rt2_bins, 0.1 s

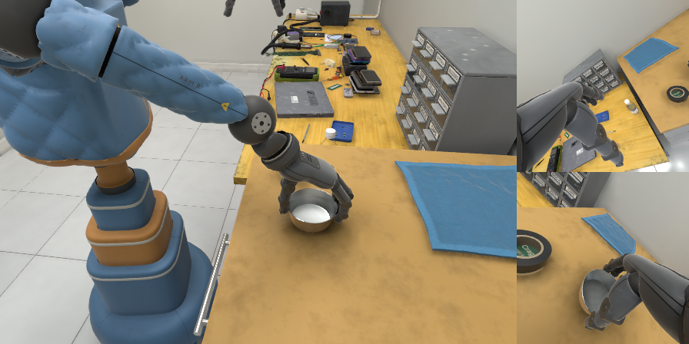R 581 -459 1041, 0 0 -100, 100 0 0, 83, tips 17 -3 123, 28 97 124, 6 97 124, -17 92 121. L 492 -82 1310, 0 0 -100, -100 0 0, 96, tips 17 13 122, 29 -106 123, 6 -107 125, -18 -107 121. Camera 474 -904 1459, 2 80 -60, 100 -4 -2

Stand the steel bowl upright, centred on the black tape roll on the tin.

0 128 130 138 128 128 132 72 128 128 128 128 128 128 128 128 128 128 128 128 128 128 128 128 128 128 0 128 128 128 128 128 128 128 128 128 128 128 128
